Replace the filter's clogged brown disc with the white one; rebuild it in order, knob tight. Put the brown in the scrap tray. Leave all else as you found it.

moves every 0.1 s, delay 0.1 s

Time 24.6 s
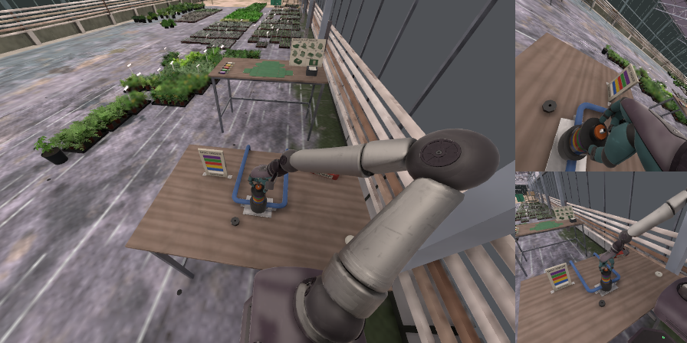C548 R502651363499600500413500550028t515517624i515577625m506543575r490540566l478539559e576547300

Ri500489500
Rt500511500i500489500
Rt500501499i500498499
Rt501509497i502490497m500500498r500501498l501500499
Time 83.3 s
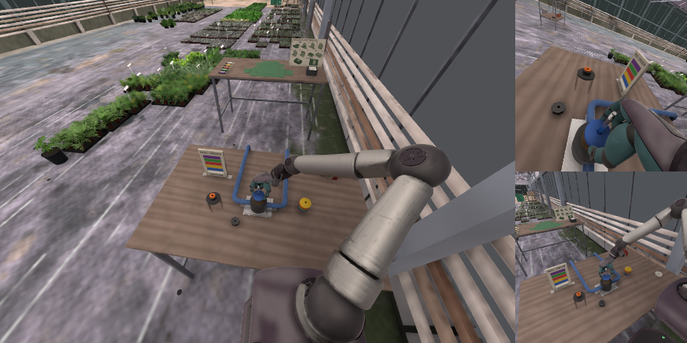C548 R502664363486596476413500550030t515516624i515577625m507545563r490542556l478542551e587565313

R501445499
R501448498
R507458498500502500500
R515470498500504500500
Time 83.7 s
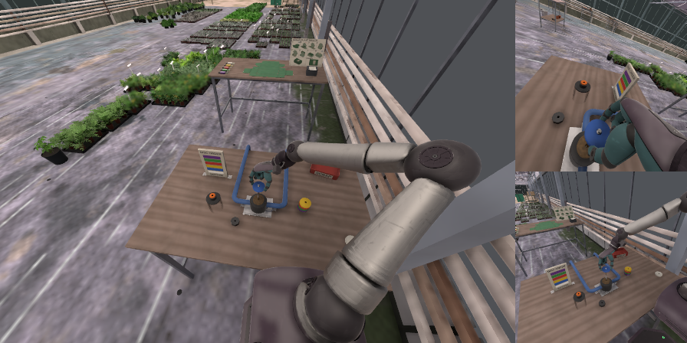C548 R502647363486596476413500550030t515516624i515577625m507545563r490542556l478542551e585556305

R530487498500507500500
R544501497500510500500
R555514496500513500500
R562523496500515500500
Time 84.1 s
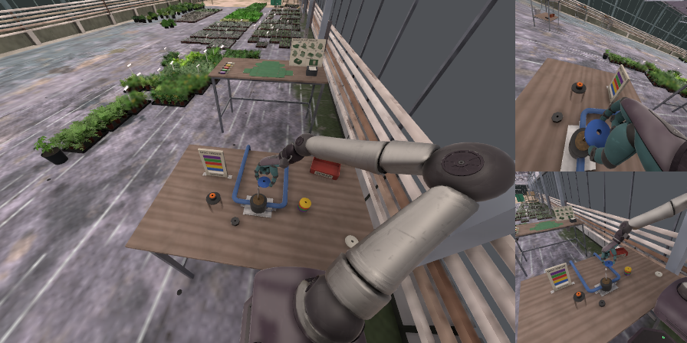C548 R510640363485596478417500555030t515516624i515577625m507545563r490542556l478542551e587552297

R564530496499515500500
R565533496499516500500
R564536495500516500500
R562537495500516499500
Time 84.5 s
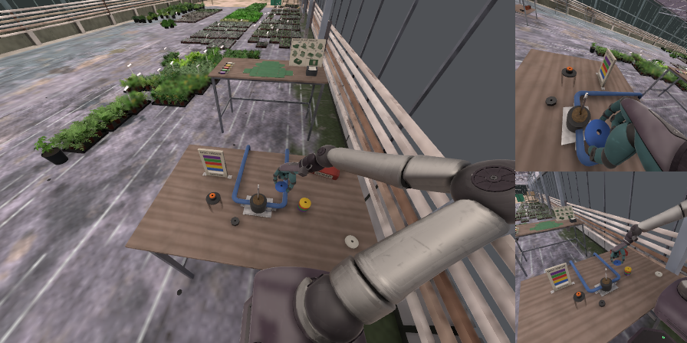C548 R529649362481596480427500568030t515516624i515577625m507545563r490542556l478542551e596555289

R560540495500516499500
R557541496500515499500
R549541496500514499500
R538537497500512500500
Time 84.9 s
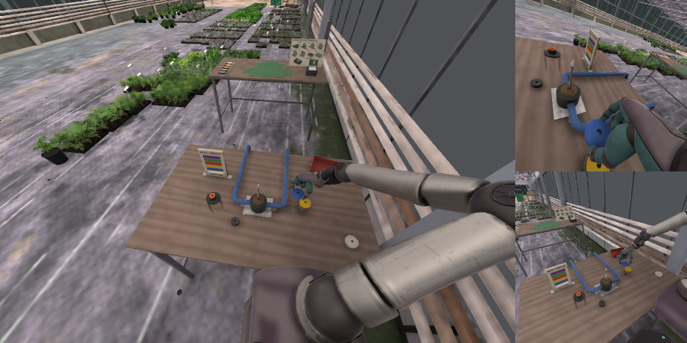C548 R549661361478596483440500580030t515516624i515577625m507545563r490542556l478542551e604560283

R524530497
R512522498
R505516499500502499500
R501512499
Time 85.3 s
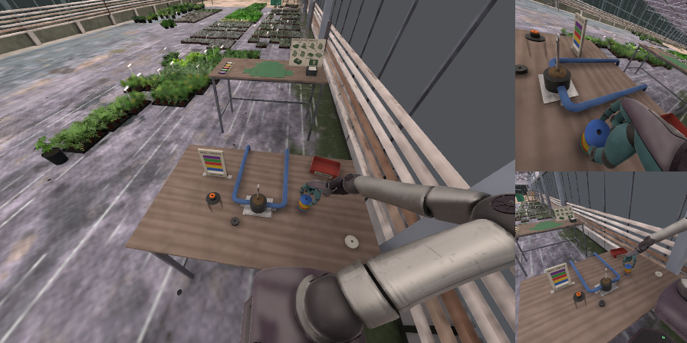C548 R558671361476596485449500586030t515516624i515577625m507545563r490542556l478542551e609567282

R499508499
hold
hold
R499499499501500500500
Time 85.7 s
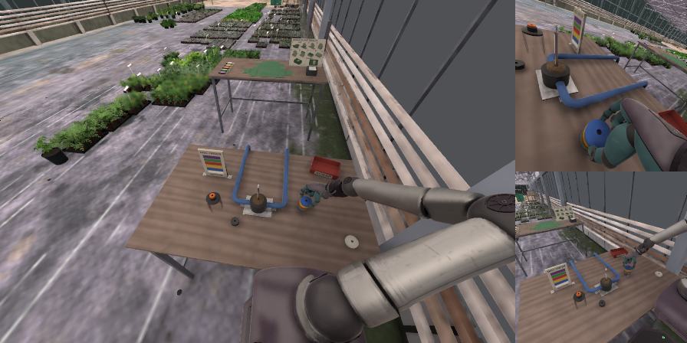C548 R559675361476596486450501586030t515516624i515577625m507545563r490542556l478542551e610568283

hold
hold
hold
hold
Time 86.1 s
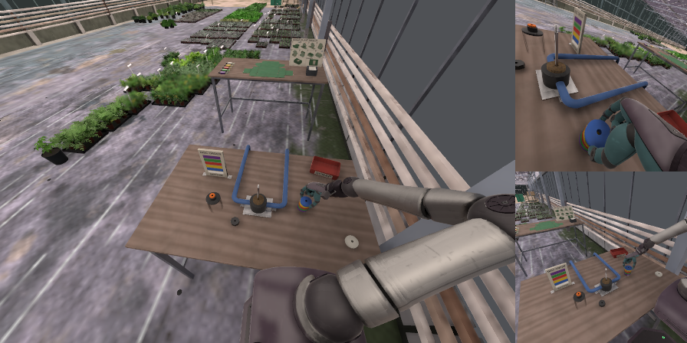C548 R559675361476596486450500586030t515516624i515577625m507545563r490542556l478542551e610569283

R500500499500499500500t500513498i501486498r500501500
R500500499500498500500t500504500i500495500
R500500499500499500500t500499500i500501500r500499500
R499499499500501500500t500497500i500503500r500499500
R499498499t500495500i500505500
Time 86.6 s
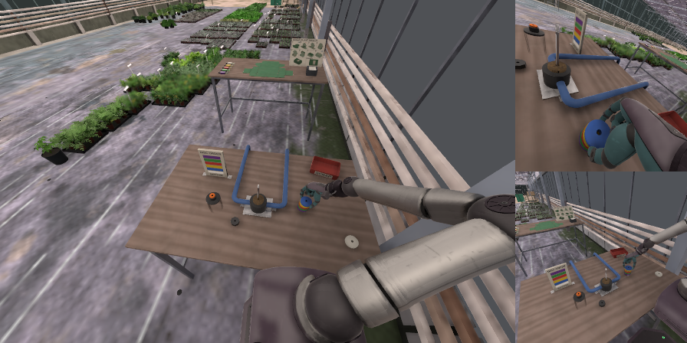C548 R559676361476596486449500586033t515514624i515579625m507545563r490542556l478542551e610569283

R499496499t500491500i500509500m500499505r500499504l500498504
R500489499500500500500t500493500i500507500m500498507l500499503
R498479499500499500500t500498500i500502500m500498508r500499507l501498506
R491465499500495500500m500500506
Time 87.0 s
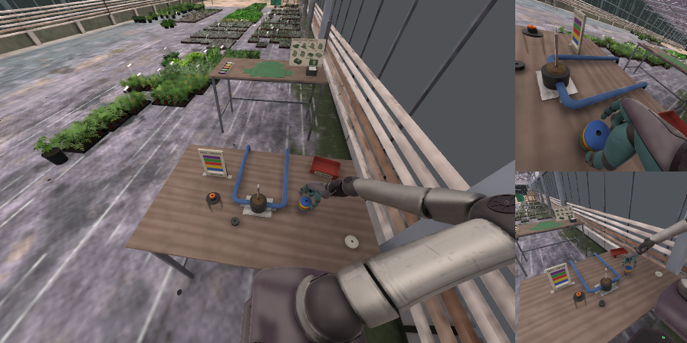C548 R559674361476596486450500586044t515506624i515587625m507543568r490541560l478540554e610568283

R480453500500491500500m500501504r500500504l500500503
R466447501500487500500m500501503r500500502l500500502
R453447502500485500500r500500502l500500502
R443452502500484500500
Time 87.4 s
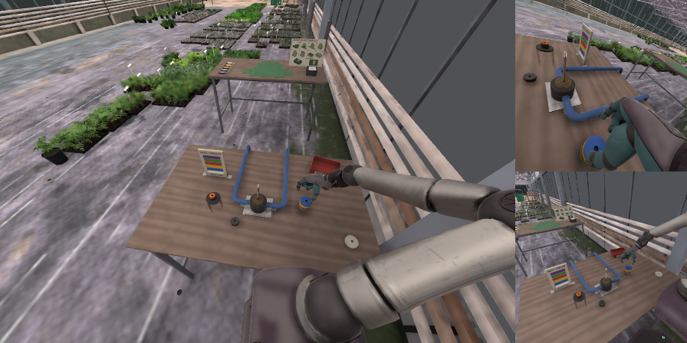C548 R552660361478596484441500581042t515508624i515586625m507543574r490540565l478540558e605561280

R437457502500483500500
R433462501500484500500
R430466502500484500500
R428472502500484500500
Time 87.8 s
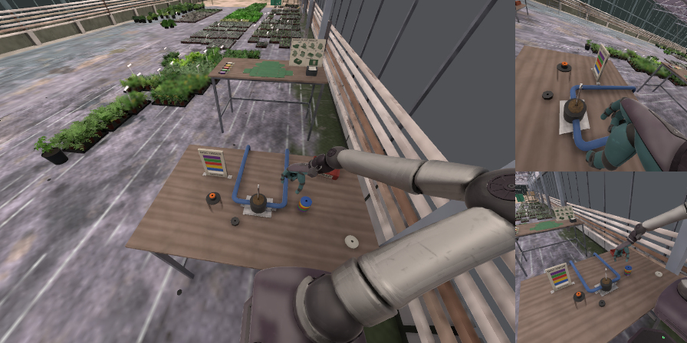C548 R533646362482596480428500569042t515508624i515586625m507543574r490540566l478539559e596554285

R428478502500484501500
R433487501500485501500
R442498500500487501500
R459512500500491500500
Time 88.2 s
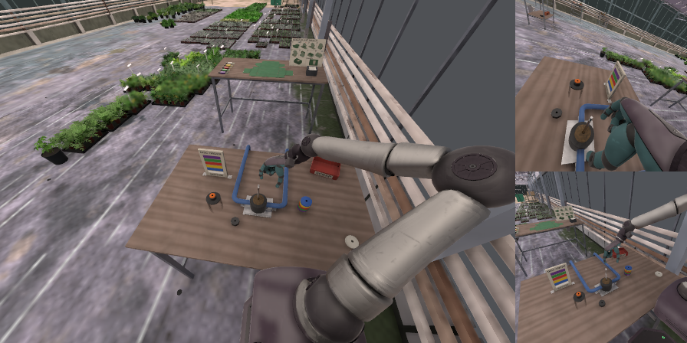C548 R511639363485596477417500555042t515508624i515586625m507543574r490540566l478539559e588552295

R475526500500494500500
R489541500
R496551499
R500558498
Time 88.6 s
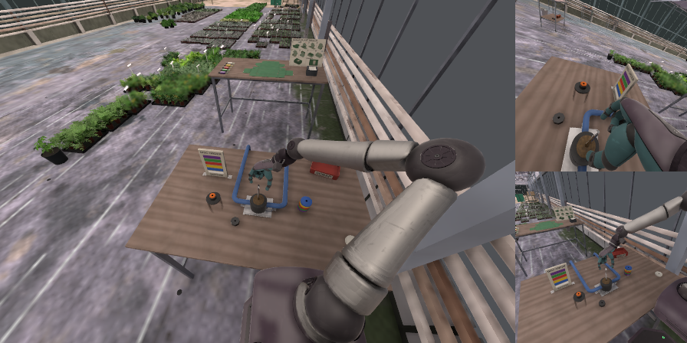C548 R502648363487596476413501550042t515508624i515586625m507543574r490540566l478539559e584556305

R500559498
R500553498
R500545498
R501534498
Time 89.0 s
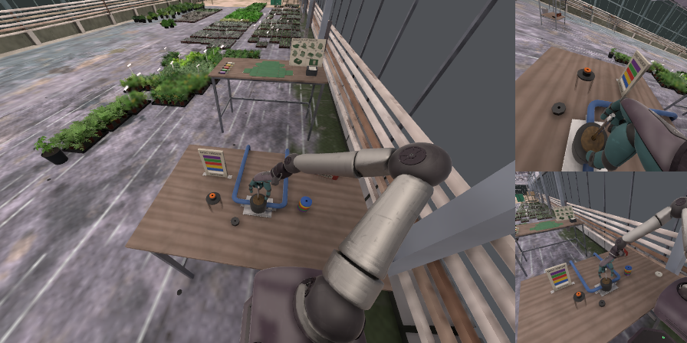C548 R502666363487596476413501549042t515508624i515586625m507543574r490540566l478539559e586565314

R501524499
R501514499
hold
hold
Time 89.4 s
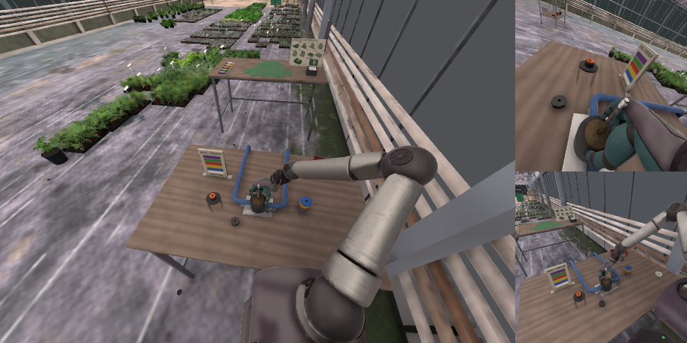C548 R502674363487596476413500549042t515508624i515586625m507543574r490540566l478539559e586571318

Rt500506500i500494500
Rt500512500i500488500
Rt500512500
Rt500511500i500488500
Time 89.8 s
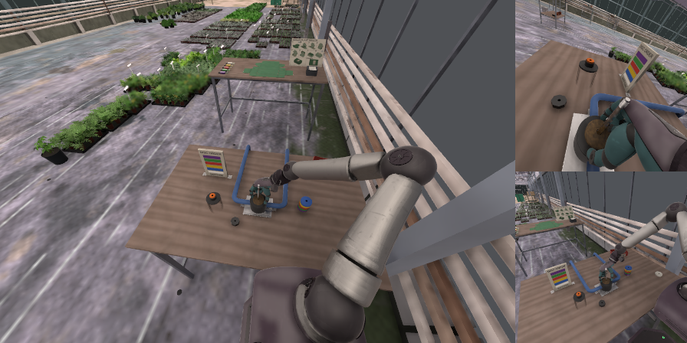C548 R502674363487596476413500549033t515514624i515580626m507543574r490540566l478539559e586571318

Rt500503500i501493499
Rt502518497i503478496m500500498r500500498l501500499
Rt503533491i505465489m500500497r500500497l501500497
Rt503538488i505461487m500500497
Rt503539487i505459485m500500497r500500497
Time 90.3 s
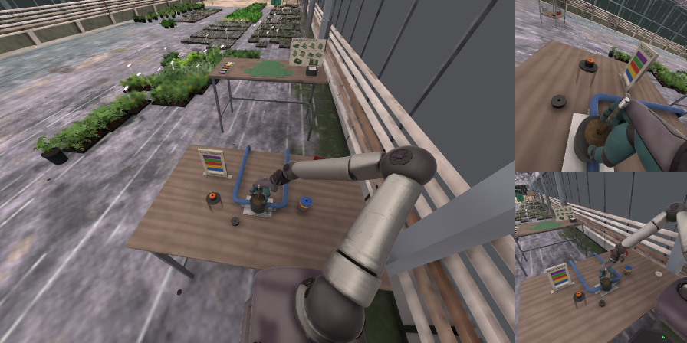C548 R502674363487596476413500550029t516517624i516578626m507543572r490541564l479539558e586571318

Rm500500497r500500497l500500498
Rm500500497l500500498
Rm500500497r500500497l500501498
hold
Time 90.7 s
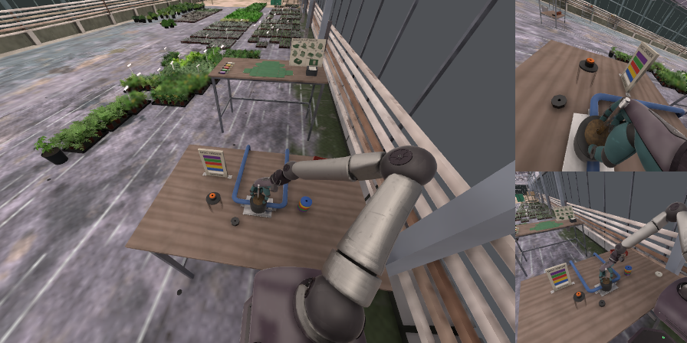C548 R502674363487596476413500549028t515517624i515578625m507544568r490540560l479540555e586571318

Rm500500497r500501497l500501498
hold
R500496499m500500497l500501498
R500487499m500501498r499501498
R500476499
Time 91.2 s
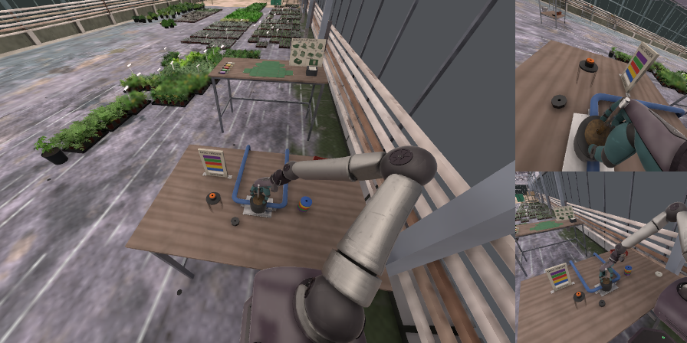C548 R502674363487596476413500549028t515517624i514578625m507544564r490541557l478541552e587571318

R500464499
R501457499
R501455500e501479480
R501451500e500480479
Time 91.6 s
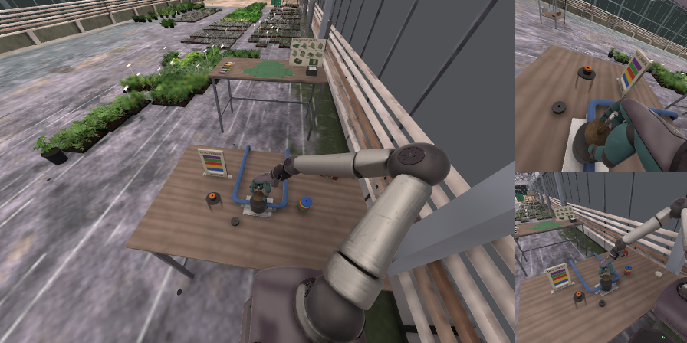C548 R502664363487596476413501550029t515517624i514578625m507544563r490542556l478542551e586566314

R501451500e499480480
R501451500e497479479
R501452499e496480480
R502451500500503500500e494478477
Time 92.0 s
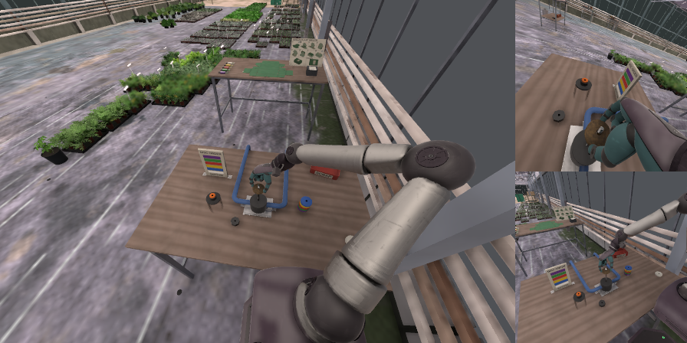C548 R502650363487596476413501550029t515517625i514578625m507544563r490542556l478542551e586559307

R503449500500508500500e491473471
R507447503500515500500e487468463
R512446505500520500500e483466457
R519451509500524501500t502536489i506462488m500501499r500502499l500500499e481468455
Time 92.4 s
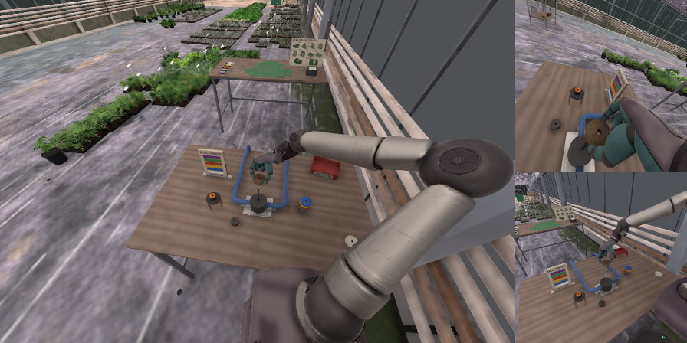C548 R503634364485596478419501558029t515517624i514578625m507544563r490542556l478542551e583550298

R527453514500525501500t501527493i505470492m500501498l500501499e481471457
R535459519500526500500t500519496i502477495e481476463
R541464524500526500500t502523494i498473493e483482470
R545472527500526500500t504528493i501470492e485487478
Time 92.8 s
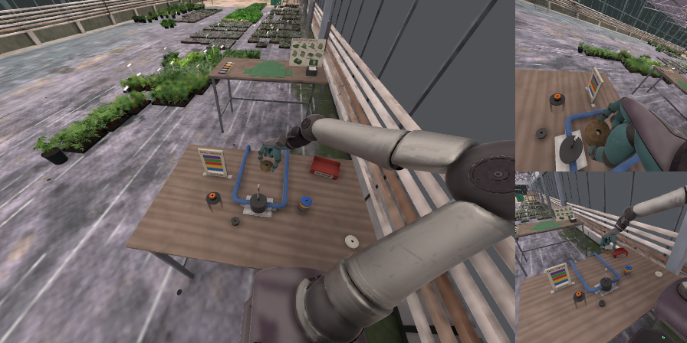C548 R512619369479596483438500578030t513516624i517578626m507545562r490544555l478543550e577541284

R549479529500525500500t505532491i503466490m500500501
R551486529500525500500t505536489i504463488
R552491530500526500500t505540487i505460486
R552496530500526500500
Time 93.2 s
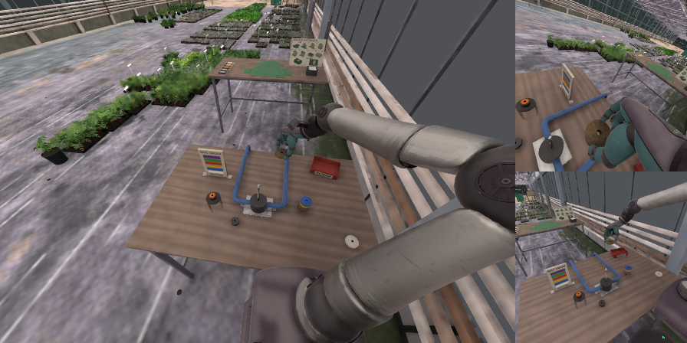C548 R527612379475596489462500592030t516517624i513577625m507545562r490544555l478543550e573537278

R552500531500526500500t503540487l501499500
R552505531501526499500
R551508530501526499500
R551512530501526499500
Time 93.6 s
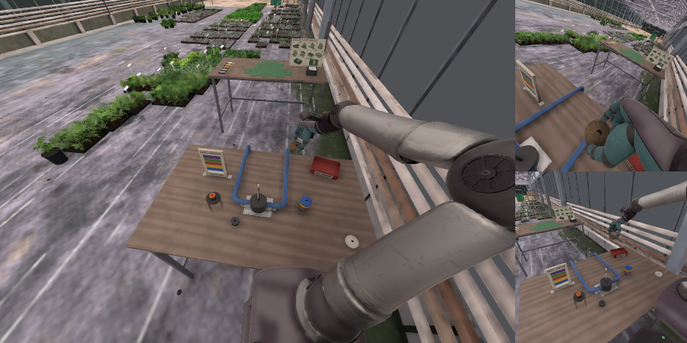C548 R543613390472596497490501600029t516517624i513577625m507545562r490544555l478542550e571536280

R550514529500526500500
R549517529500526500500t501539487
R548520529500526500500
R547523528501526499500
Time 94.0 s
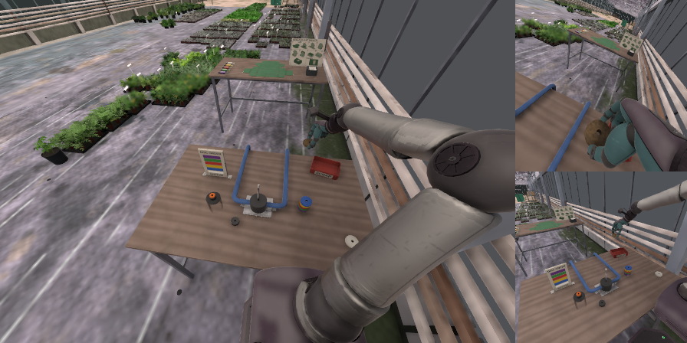C548 R557617399472596504515501599029t516517624i513577625m507545562r490544555l478542550e570538286

R546526528501526499500
R545528527501526499500
R544530526500526499500
R542533525500526499500
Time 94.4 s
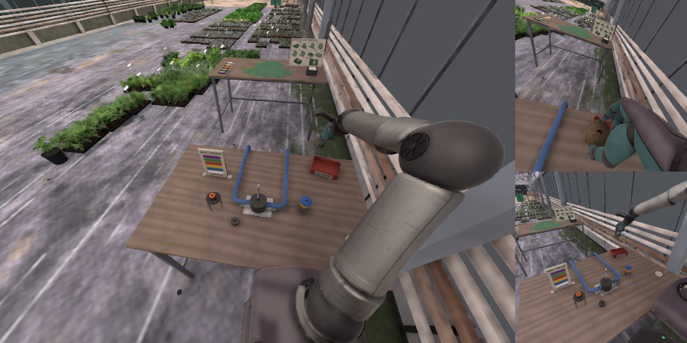C548 R574626409475596512546501589029t515517624i513577625m507545562r490544555l478542550e567541295

R541536525500526499500
R538539523500526499500
R536541522501526499500
R533544521501526499500
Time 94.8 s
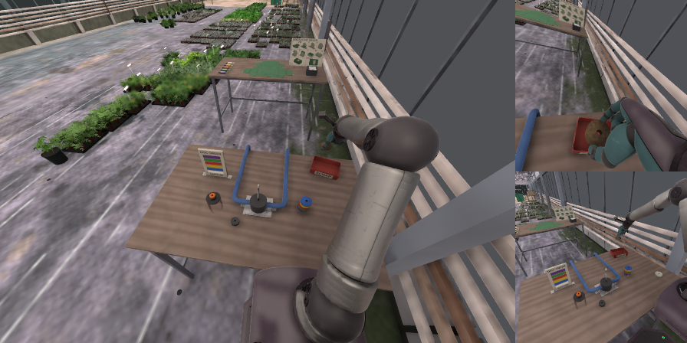C548 R588638418480596518569501572029t515517624i513577625m507546562r490544555l478542550e561547308

R531547519501526499500
R528550517500526499500
R524553515500526499500
R519554512500526499500e477551541
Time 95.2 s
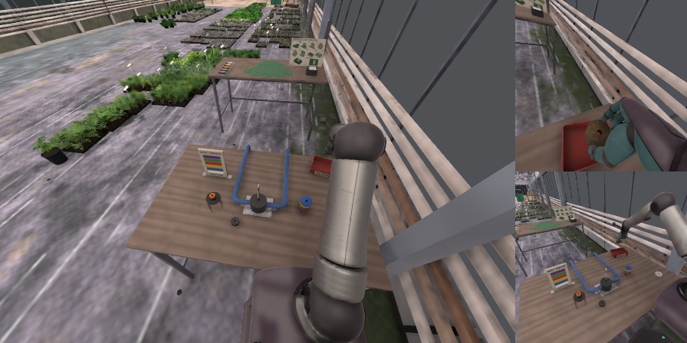C548 R598653424486596523587501549029t515517624i513577625m507546562r490544555l478542550e554558323

R513554508500525499500e479552536
R509548505500522500500e482547528
R505539502501517500500e485540522
R502526501501512500500
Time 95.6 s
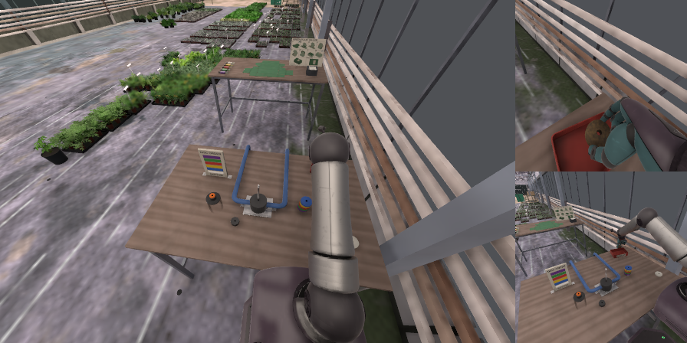C548 R603670427493596526597501525029t515517624i513577625m507545562r490544555l478542550e547574334

R501514499
hold
Rt501539487i507460486
hold
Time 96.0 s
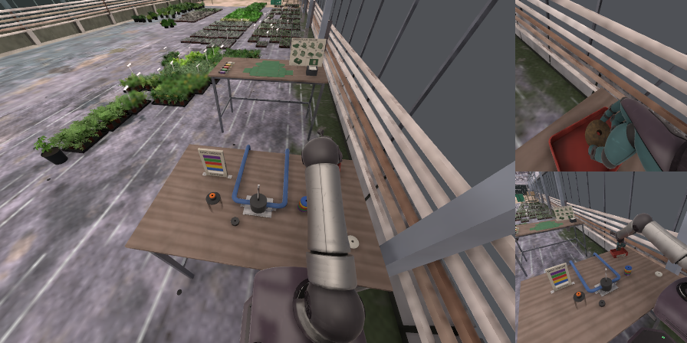C548 R603675427495596527599500517029t515517624i513577625m507545562r490544555l478542550e544580338

hold
hold
hold
R500505499t507539487
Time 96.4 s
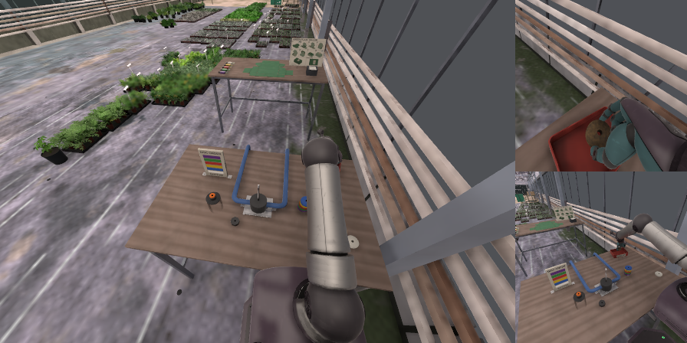C548 R603675427495596527599500517029t511517624i516577625m507545562r490544555l478542550e544581338

R500512499
R500522499
R500527499
R500527499
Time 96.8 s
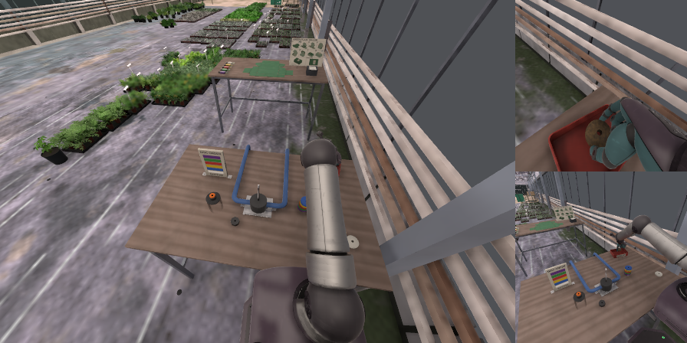C548 R603680427495596527599500517029t512517624i516577625m507545562r490544555l478542550e544583339

R500522499
R500516499t507539487
R500511499
R500507499
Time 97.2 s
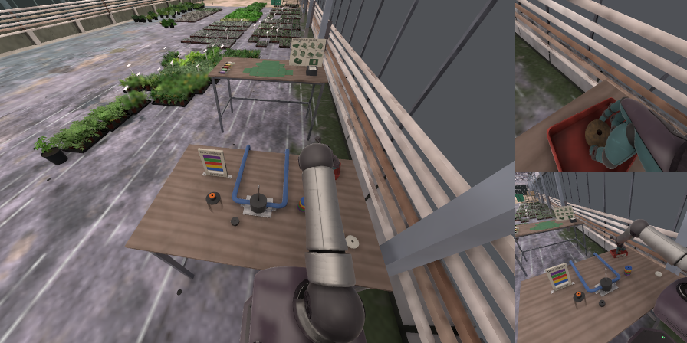C548 R603687427495596527599500517029t513517624i516577625m507545562r490544555l478542550e544588341

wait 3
R501499499
hold
R501499499500499500500t503521496i502478496
R500499499500498499500t499500500i500499500
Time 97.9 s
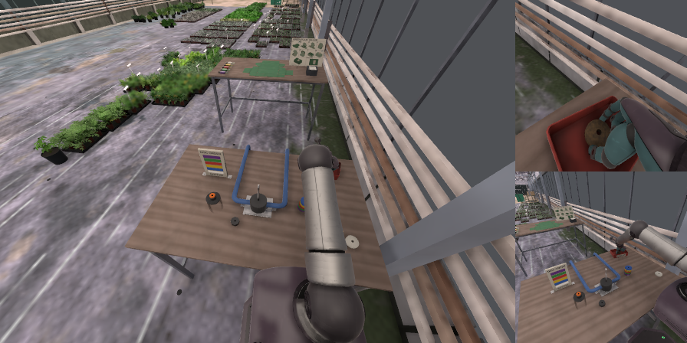C548 R603688427495596527599500517029t515517624i516577625m507545562r490544555l478542550e544589341

Rt500498500i500502500
R500499499500500500500t499496500i500504500
Rt500489500i500510500m500499503r500499502l500499501
R500498499t500488500i500512500m500498507r500498506l500499503
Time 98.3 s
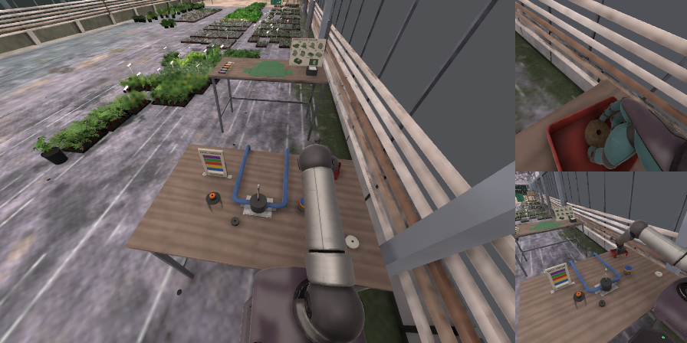C548 R603688427495596527598499519034t515514624i515580626m507545562r490544555l478542550e544589341

R500493499500501500500t501493500i500506500m500498507r500498504l501498506
R500484499t501499500i500500499m500499507r500498506l501499504
R500474498500499500500t500502500m500500505r500499505
R501464496500497500500i500498500r500499505l500500502
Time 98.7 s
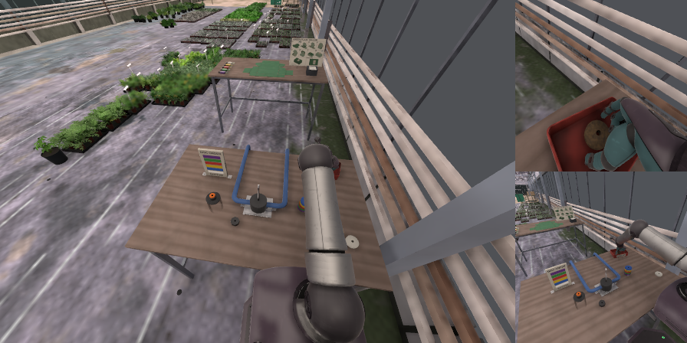C548 R603687427495596527598500517047t515504624i515589626m507543570r490541561l479540555e544588341

R502462485500493500500t500503500i500496500m500500502l500499504
R502464470500488500500t500508500i500491500m500500499r500500501l500500502
R503472452500483500500t500502500i500497500m500500501r500500501l500500502
R503481438500479500500i500502500
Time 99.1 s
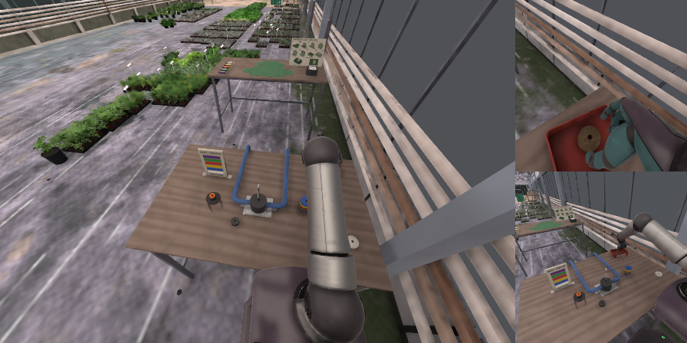C548 R603676424494596527597500524040t515508624i515584625m507543573r490540566l478539559e544577336

R503489429500477500500
R502495425500476501500
R501500424500475501500
R501503423500475501500
